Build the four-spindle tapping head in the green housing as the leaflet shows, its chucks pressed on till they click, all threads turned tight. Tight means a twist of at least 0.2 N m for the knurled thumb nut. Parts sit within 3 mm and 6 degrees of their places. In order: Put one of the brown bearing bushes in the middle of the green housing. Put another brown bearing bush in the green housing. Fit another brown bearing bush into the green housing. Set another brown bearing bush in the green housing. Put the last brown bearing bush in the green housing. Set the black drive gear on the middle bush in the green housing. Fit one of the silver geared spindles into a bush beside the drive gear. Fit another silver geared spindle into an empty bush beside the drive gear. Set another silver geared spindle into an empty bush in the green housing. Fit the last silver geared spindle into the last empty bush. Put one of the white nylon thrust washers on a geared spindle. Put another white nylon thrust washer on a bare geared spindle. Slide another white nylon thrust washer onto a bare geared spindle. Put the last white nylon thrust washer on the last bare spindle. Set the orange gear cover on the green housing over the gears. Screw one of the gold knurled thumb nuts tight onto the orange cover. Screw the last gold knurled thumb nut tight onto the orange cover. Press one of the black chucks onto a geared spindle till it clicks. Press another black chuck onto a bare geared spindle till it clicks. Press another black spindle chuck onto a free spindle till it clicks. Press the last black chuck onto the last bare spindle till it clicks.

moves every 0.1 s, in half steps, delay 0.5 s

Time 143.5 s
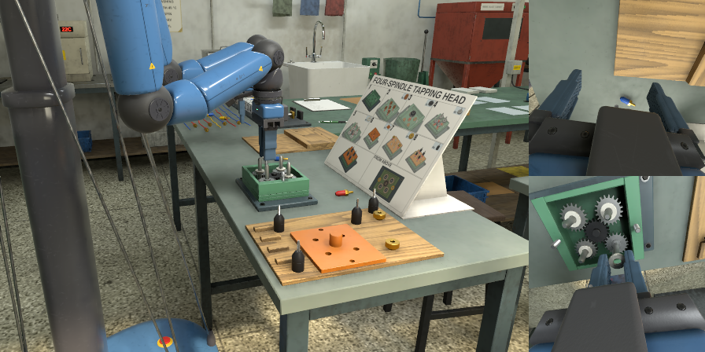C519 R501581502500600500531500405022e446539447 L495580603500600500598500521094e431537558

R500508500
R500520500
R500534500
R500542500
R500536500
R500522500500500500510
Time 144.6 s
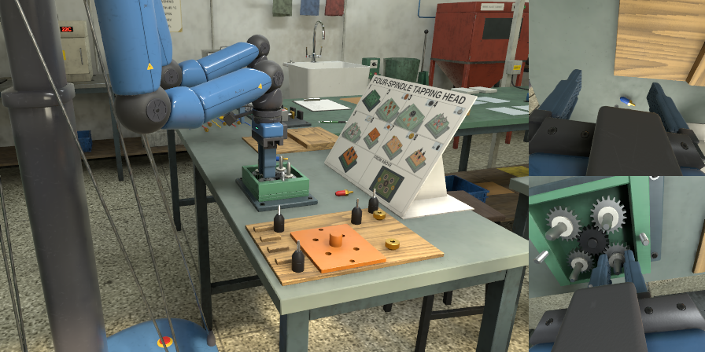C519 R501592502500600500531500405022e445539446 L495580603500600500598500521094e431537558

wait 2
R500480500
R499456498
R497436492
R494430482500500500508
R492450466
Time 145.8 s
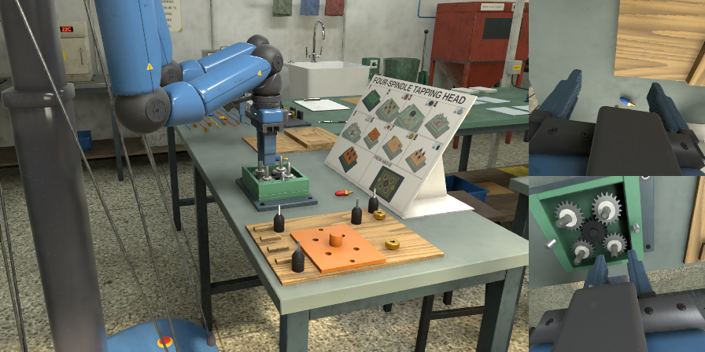C519 R501579500500600501531500405030e444539445 L495580603500600500598500521094e431537558

R550516411
R553516411
R554516413
R554514413
R554516413
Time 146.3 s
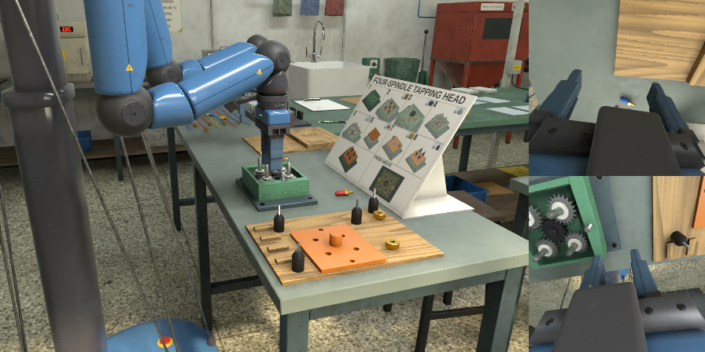C519 R506580479500600501531501405038e438539441 L495580603500600500598500521094e431537558

R554516413
R553516414
R550516421
R539516442
R525518463
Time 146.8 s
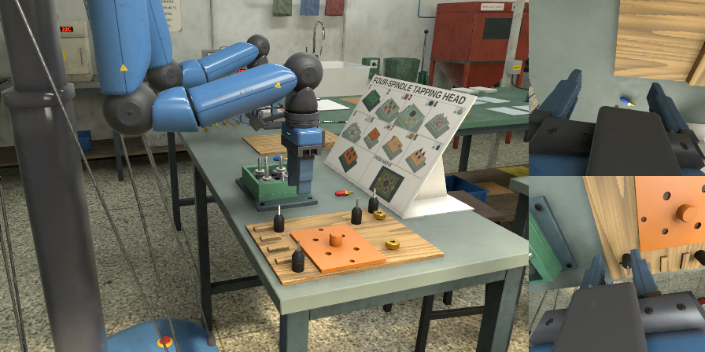C519 R520585455500600501531501405038e444539443 L495580603500600500598500521094e431537558

R511520481
R504520495
R500514500
hold
hold
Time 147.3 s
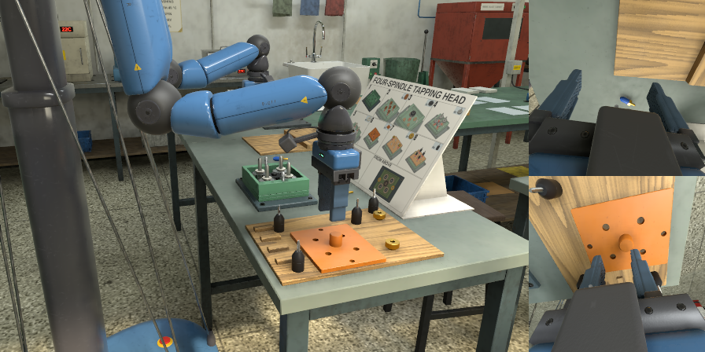C519 R532589436500600501531501405038e454538442 L495580603500600500598500521094e431537558

hold
R500518500
R500536500
R500540500
R500532500
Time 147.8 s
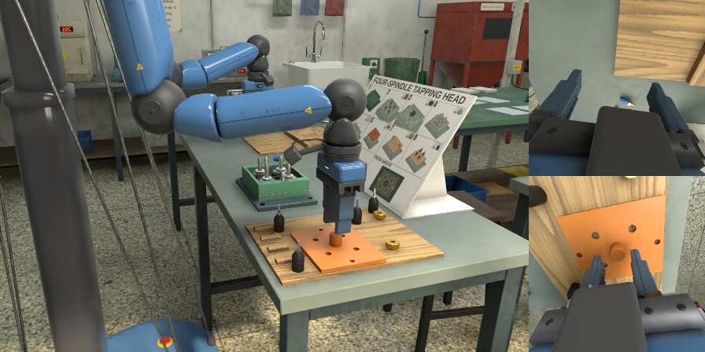C519 R533593435500600500531500405038e454538442 L495580603500600500598500521094e431537558

R500518500
hold
hold
R498498501500500500462
hold
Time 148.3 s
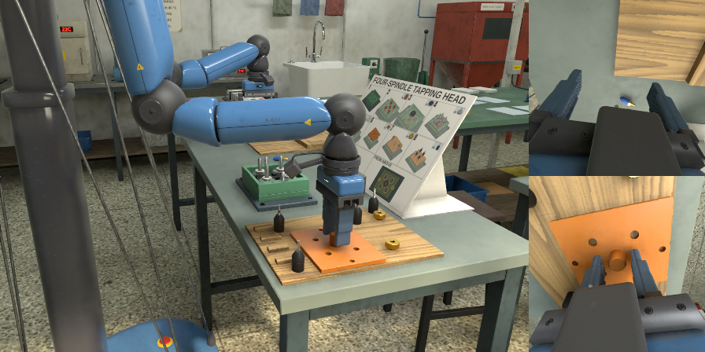C519 R533601435500600500531500405038e454538442 L495580603500600500598500521094e431537558

R500500500
hold
hold
hold
hold
hold
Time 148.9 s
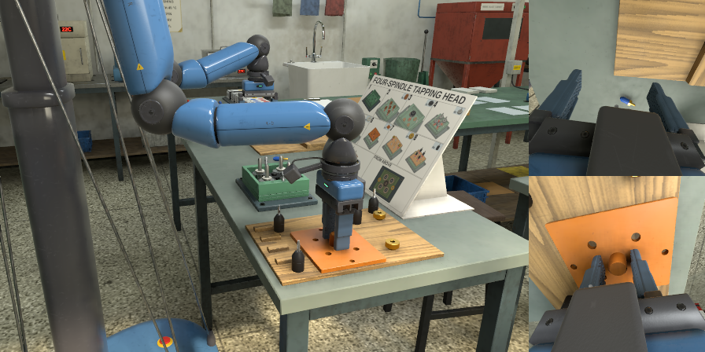C519 R533601435500600500531500405038e454538442 L495580603500600500598500521094e431537558

R500480500
R500458503
R497432515
R489414531
R479420554
R472440575
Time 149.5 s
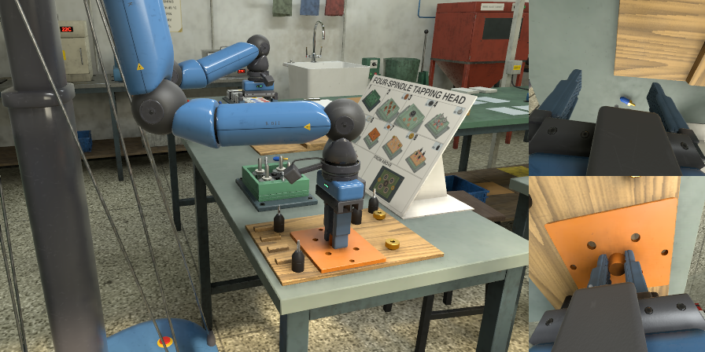C519 R533601435500600500531500405024e454538442 L495580603500600500598500521094e431537558

R469462587
R466478594
R466488597
R466490597
R465490595
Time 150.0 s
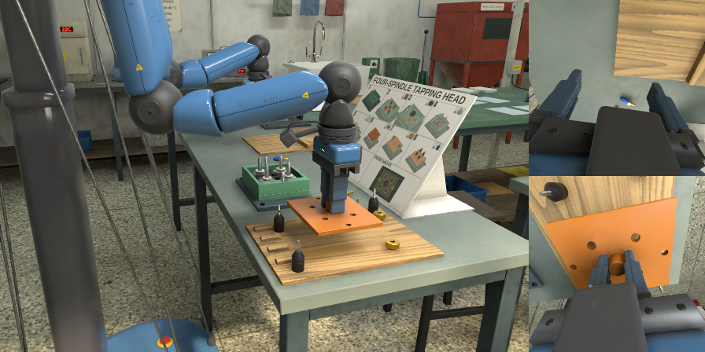C519 R530583444500600500530500405024e451538443 L495580603500600500598500521094e431537558

R466490597
R464490598
R464490598
R464492598
R466492597
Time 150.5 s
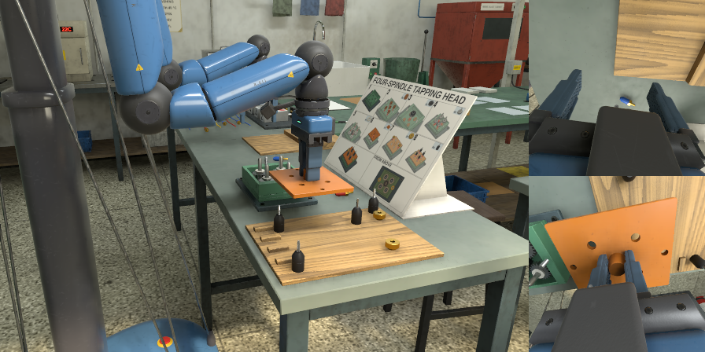C519 R521578469500600500531500405024e447539445 L495580603500600500598500521094e431537558

R468492590
R471494580
R480500559
R487508535
R494516515
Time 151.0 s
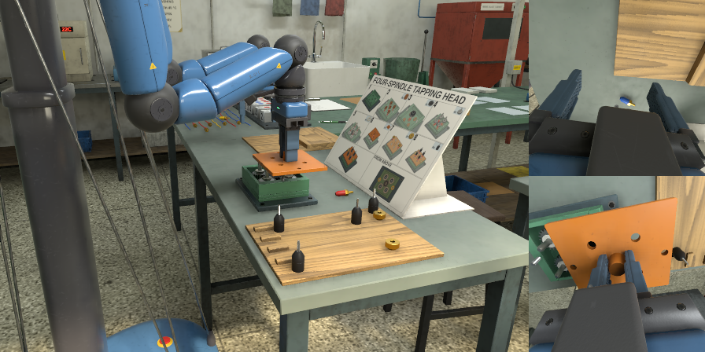C519 R512577495500600500531500405024e450538450 L495580603500600500598500521094e431537558

R500518503
R500512500
hold
hold
hold
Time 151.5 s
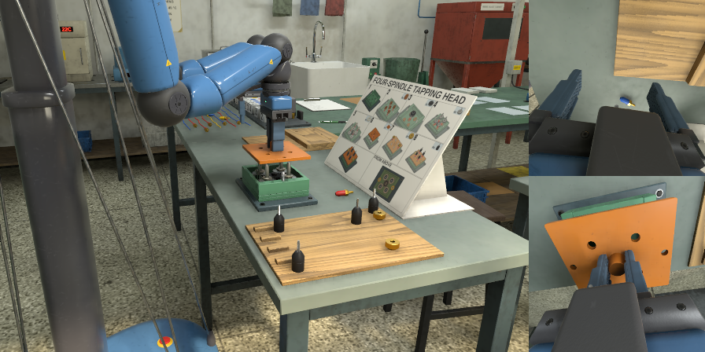C519 R506578511500600500531500405024e453537454 L495580603500600500598500521094e431537558

R500502500
R500508500
R499514498
R499518498
R500520500
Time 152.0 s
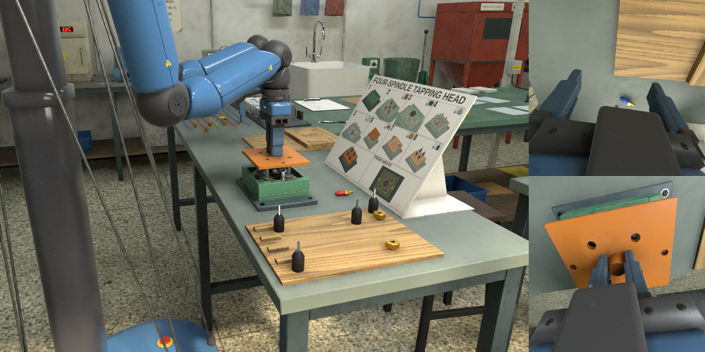C519 R506580511500600500531500405024e453537454 L495580603500600500598500521094e431537558

R500522500
R500522500
R499518498
R500508500
R498500501
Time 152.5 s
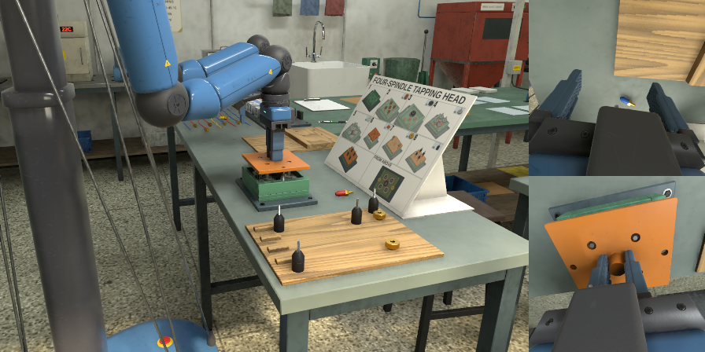C519 R506584511500600500531500405024e452537454 L495580603500600500598500521094e431537558

hold
hold
R500500500500500500510
R499500498500500500507
hold
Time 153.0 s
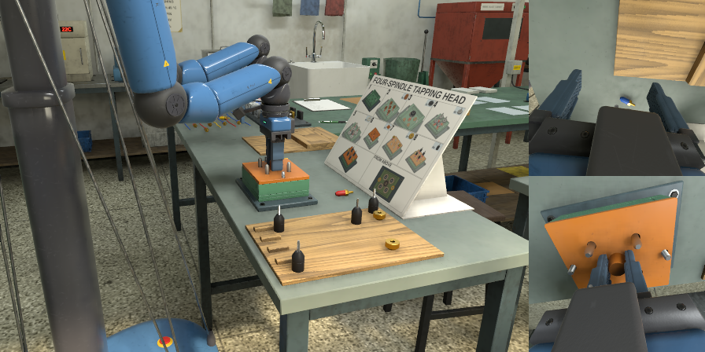C519 R506589511500600500531500405024e452538453 L495580603500600500598500521094e431537558

hold
R500500500
hold
hold
R500476500
R503454498
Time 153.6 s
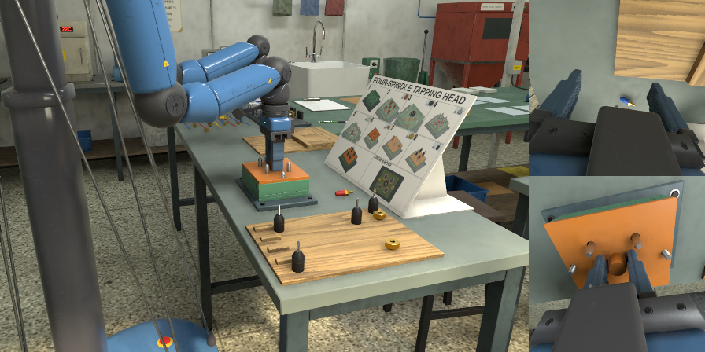C519 R506589511500600500531500405031e452538453 L495580603500600500598500521094e431537558

R516446485500492500500
R530452470500482500510
R546470455500472500500
R557492443500466500500
R559508439500464500500
R560516441499462498500
R562518440499462498500
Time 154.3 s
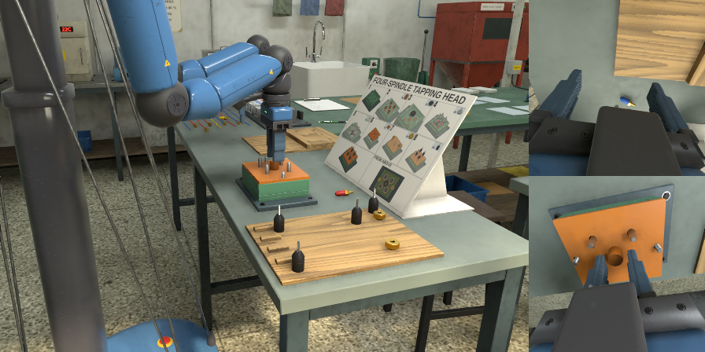C519 R509580509500600500535500406031e453537454 L495580603500600500598500521094e431537558

R560520441499464498500
R560520441499464498500
R562520442499462498500
R562520442500462500500
R561518445500464500500
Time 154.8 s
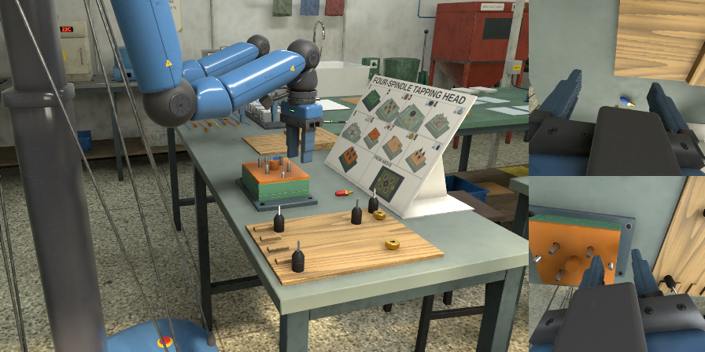C519 R524580494500600501563501423041e458537452 L495580603500600500598500521094e431537558

R563518447499464498500
R562520450499462498500
R562518460499464498500
R558516470499468498500
R551516488499474498500
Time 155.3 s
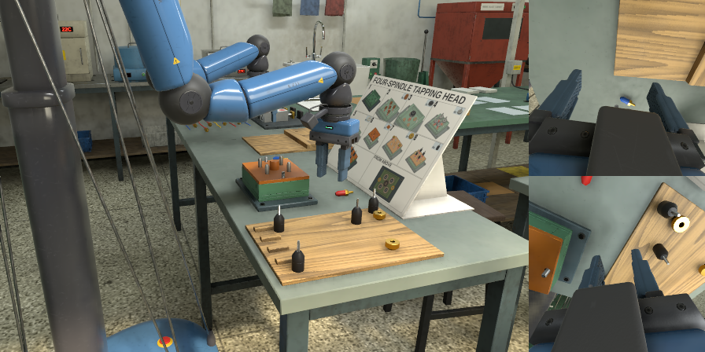C519 R541586478499600501586501449041e467535451 L495580603500600500598500521094e431537558

R544520501500480500500
R526524505
R508524501
R500514500
hold
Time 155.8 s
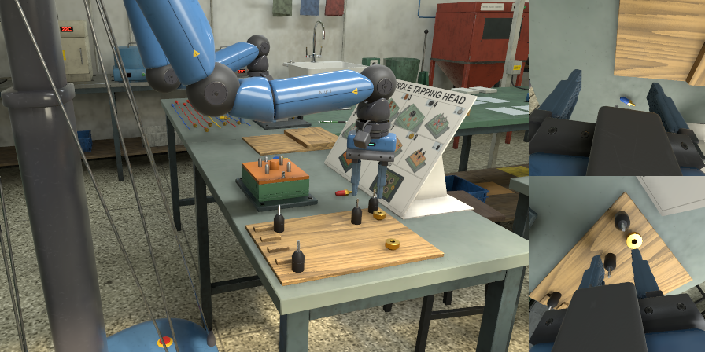C519 R557591467500600500598500479041e480530451 L495580603500600500598500521094e431537558

hold
R498500501500498500500
hold
hold
R500514500500502500500
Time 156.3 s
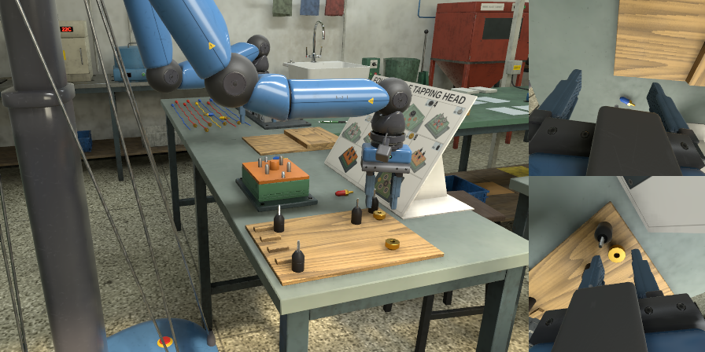C519 R562597467499600500599501485041e485528451 L495580603500600500598500521094e431537558

R499528498
R499530498
R500524500
R500514500
hold
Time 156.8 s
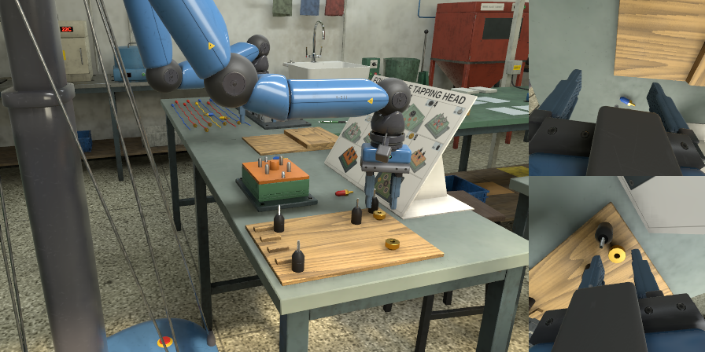C519 R562597467500600500599500486041e485528452 L495580603500600500598500521094e431537558

hold
R500498500499500498460
hold
hold
hold
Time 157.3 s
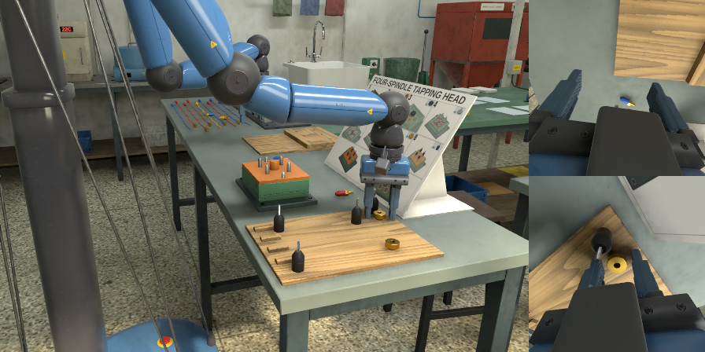C519 R562603467500600500599500485041e486527452 L495580603500600500598500521094e431537558

hold
hold
hold
hold
R498480501
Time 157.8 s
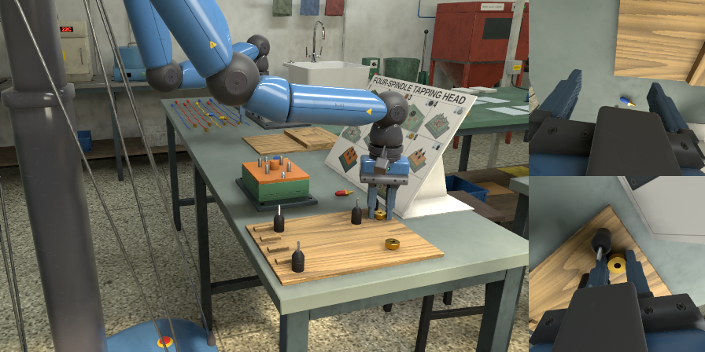C519 R562603467500600500599500486026e486527452 L495580603500600500598500521094e431537558

R497456502
R487430513500496500500
R472414526501490502500
R453426544501482502500
R437446559500476500500
R427468569500472500500
R423484574501470502500
R423492574500468503500
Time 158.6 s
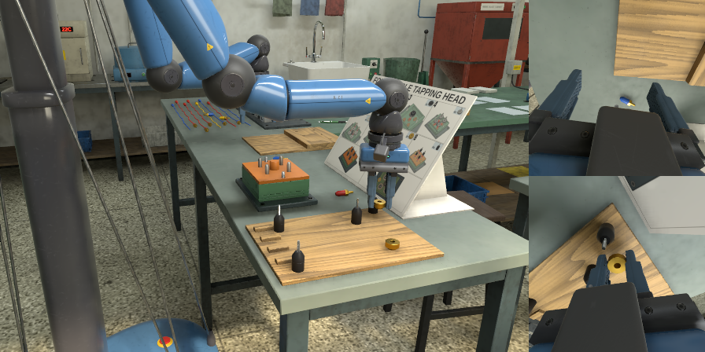C519 R560592469501600500599499488026e481529452 L495580603500600500598500521094e431537558

R423492574498468501500
R425492576500470500500
R423492574501470502500
R423492574501470502500
R423492574501470502500
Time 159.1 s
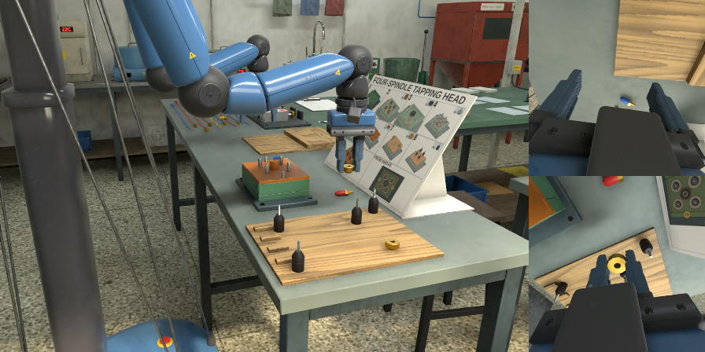C519 R542581486500600500599500512026e468534455 L495580603500600500598500521094e431537558

R423492574500470500500
R425494573500470500500
R430498569501472502500
R436502562501476502500
R455514543501482502500
